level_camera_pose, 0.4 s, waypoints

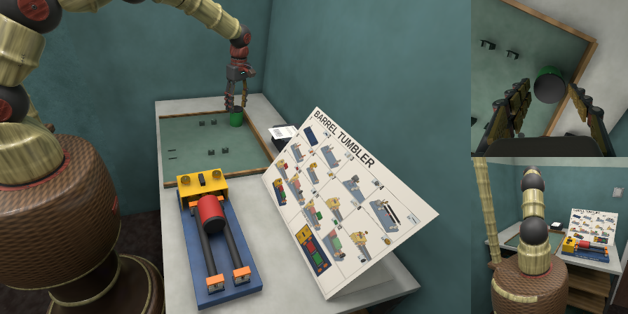R 28 500 996, 0 100 0, 76 0 65, 67. Base. Camera 604, 3 62 78, 100 -4 0
R507625499500600500576500565067 B500500500

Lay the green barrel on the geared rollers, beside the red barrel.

R506619499504600492575502566075
